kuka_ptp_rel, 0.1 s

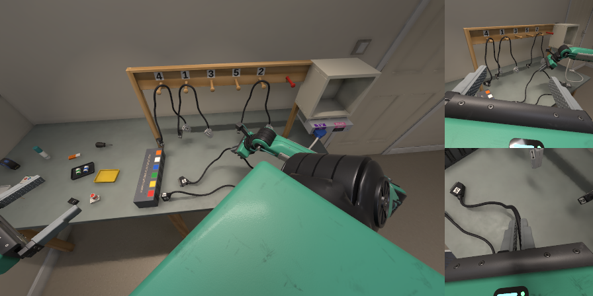R joints -36 44 23 127 -139 56 -5, 423 -480 198, 65 1 -76, 23 -95 19, 8. L joints 15 18 -6 130 86 -69 139, 471 70 471, 24 -97 -7, -96 -22 -16, 110. Torso joints 774. Camera 106 -59 802, 45 -48 -75, -73 -68 0

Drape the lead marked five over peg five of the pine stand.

R: PTP_REL {A1 -0.59, A2 2.38, A3 2.69, A4 1.15, A5 1.62, A6 1.54, A7 -0.29}
R: GRIP(0.3)
L: PTP_REL {A1 -0.04, A2 -0.01, A3 -0.01, A4 -0.02, A5 -0.01, A6 0.01, A7 -0.06}
